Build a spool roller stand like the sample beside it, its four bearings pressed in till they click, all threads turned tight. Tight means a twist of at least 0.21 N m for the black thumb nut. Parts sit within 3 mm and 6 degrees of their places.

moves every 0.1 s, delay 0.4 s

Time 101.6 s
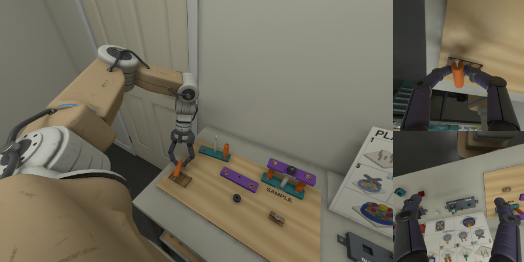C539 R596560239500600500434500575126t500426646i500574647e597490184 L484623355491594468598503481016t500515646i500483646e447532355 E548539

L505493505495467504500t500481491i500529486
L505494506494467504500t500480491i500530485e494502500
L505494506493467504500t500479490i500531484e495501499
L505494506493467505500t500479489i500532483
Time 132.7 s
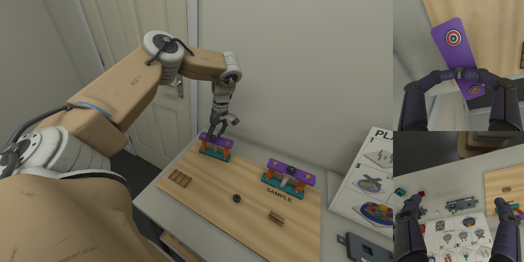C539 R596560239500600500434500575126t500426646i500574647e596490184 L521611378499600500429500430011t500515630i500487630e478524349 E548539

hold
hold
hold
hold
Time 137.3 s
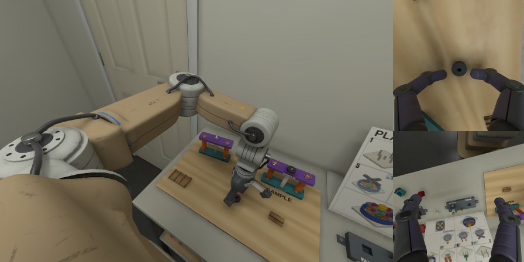C539 R596561239500600500434500575126t500426646i500574647e597490185 L535631322500600500420500440037t500527630i500474630e492543345 E548539

L499502499
L499502499
L499502499
L499501500
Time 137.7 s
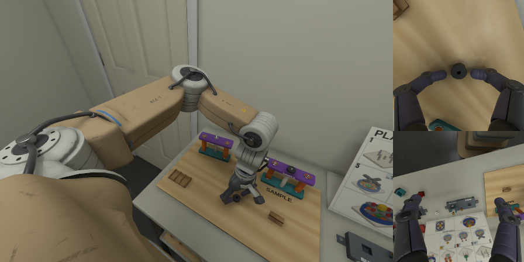C539 R596561239500600500434500575126t500426646i500574647e596490185 L535633322499600500407500462037t500527630i500474630e493540344 E548539

L499501500
hold
hold
hold
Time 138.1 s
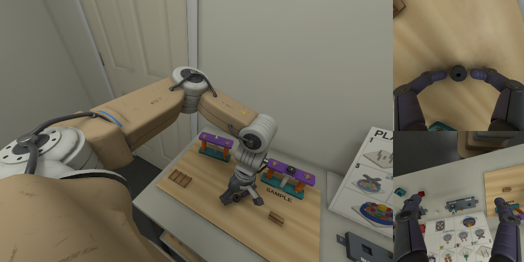C539 R596561239500600500434500575126t500426646i500574647e596490185 L535634322500600500407500462037t500527630i500474630e493541344 E548539

Lt500493500i500505500
hold
Li500505500
Li500505500
Li500505500
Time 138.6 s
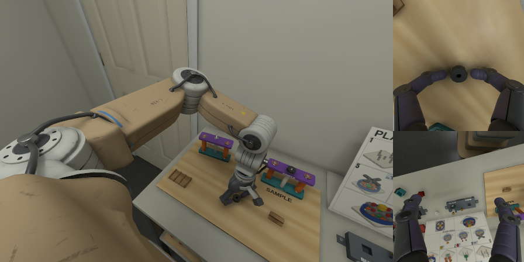C539 R596561239500600500434500575126t500426646i500574647e596490185 L535635322500600500407500462037t500527630i500474630e493542344 E548539

Lt500499498i500507497
Lt500488492i500521487
Lt500479486i500531476
Lt500477484i500532474
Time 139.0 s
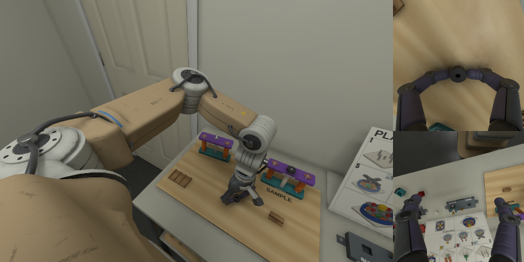C539 R596561239500600500434500575126t500426646i500574647e596490185 L535635322500600500407500462025t500521630i500479631e493542344 E548539

Lt500476485i500533476
Lt500476485i500533477
hold
Lt500476484
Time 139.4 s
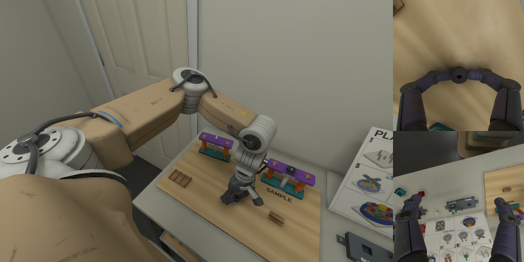C539 R596561239500600500434500575126t500426646i500574647e596490185 L535635322500600500407500462020t500520628i500483628e493542344 E548539

L499495499
L499488499
L498480504500496500500e497483501
L496473512500490500500e492475503
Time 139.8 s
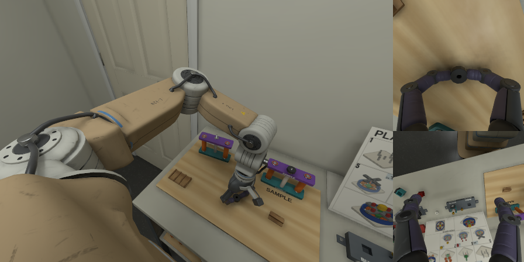C539 R596561239500600500434500575126t500426646i500574647e596490185 L535635322500600500407500462019t500519629i500483628e493542344 E548539

L493469524500483500500e483476508
L490467538500476500500e477476509
L488469547500473500500e475475508
L486471551500472500500e475481507
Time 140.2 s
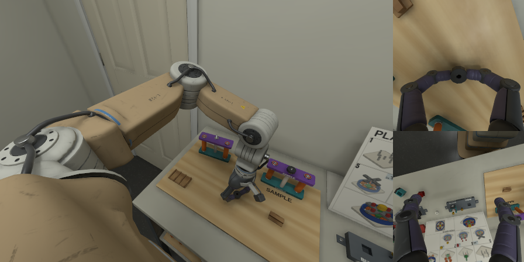C539 R596561239500600500434500575126t500426646i500574647e596490185 L534630323500600500409500459019t500519629i500483628e492538345 E548539

L486473552500471500500e478488506
L486474552500471500500e485490503
L487475552501472500500e492487499
L487477550501473500500e498488497
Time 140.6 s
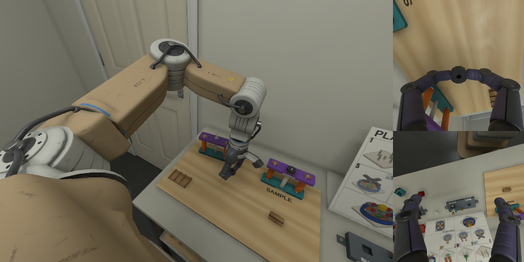C539 R596561239500600500434500575126t500426646i500574647e596490185 L530616340500600500429500430019t500519629i500483628e483527348 E548539

L489481543501477500500
L491486533501482500500
L493492524501487501500
L495497517501492501500
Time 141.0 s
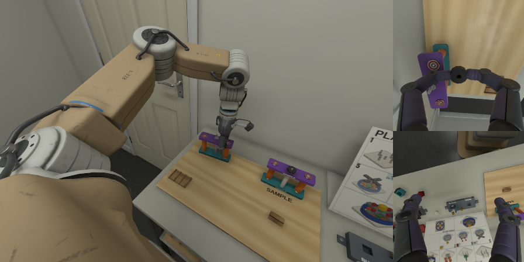C539 R596560239500600500434500575126t500426646i500574647e597490184 L525606362500600499464500407019t500519629i500483628e475521350 E548539

L497499510501496500500
L498499503
hold
hold
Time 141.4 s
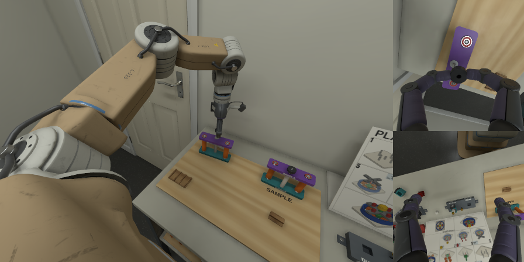C539 R596560239500600500434500575126t500426646i500574647e597490184 L522601376500600499488499401019t500519629i500483628e476520349 E548539

hold
Lt500476482
hold
L499499497
hold
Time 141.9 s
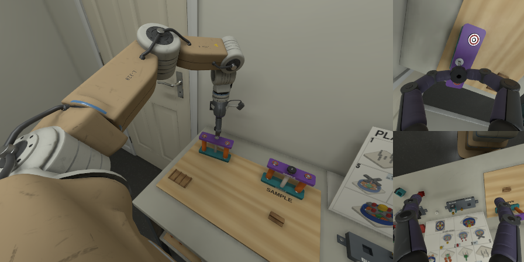C539 R596560239500600500434500575126t500426646i500574647e596490184 L521601378501600500490500400019t500519629i500483628e477521349 E548539

hold
Lt500477484i500535475
hold
L500502498
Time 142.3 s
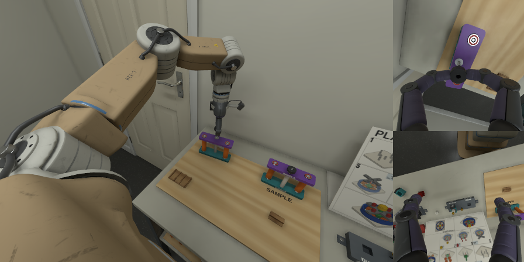C539 R596560239500600500434500575126t500426646i500574647e596490184 L521602378501600500490500400019t500518628i500482629e476521349 E548539

L500507498
L500509499500499501500
L499508499
L500504498
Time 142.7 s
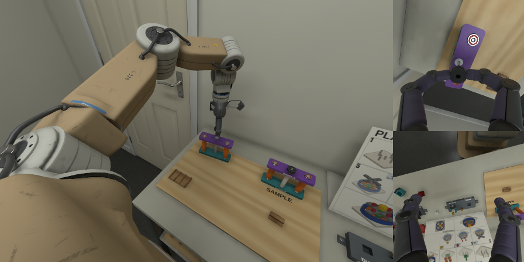C539 R596560239500600500434500575126t500426646i500574647e596490184 L521602378501600500490500400019t500518628i500482629e476521349 E548539

L499501498
hold
hold
hold
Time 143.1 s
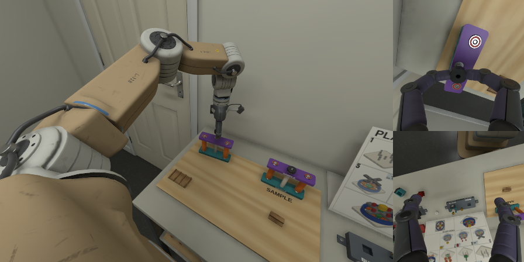C539 R596560239500600500434500575126t500426646i500574647e596490184 L521606378499600500491500400019t500518628i500482629e478523349 E548539

L499500499
L499501498
L499501498
L499501498
L499501499
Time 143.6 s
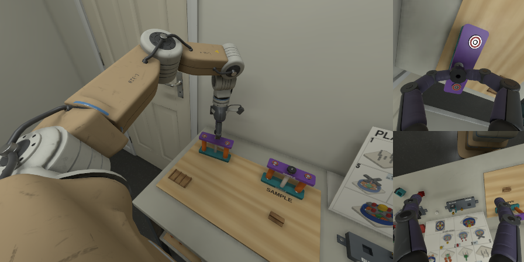C539 R596560239500600500434500575126t500426646i500574647e596490184 L522606378500600500491500400019t500518628i500482629e477523349 E548539

hold
Li500535473
L500499498
hold
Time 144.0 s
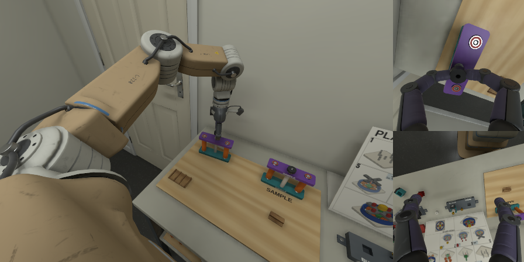C539 R596560239500600500434500575126t500426646i500574647e596490184 L521607378500600500491500400019t500518628i500482629e477524350 E548539

hold
L499501499
L499503499
L499504498
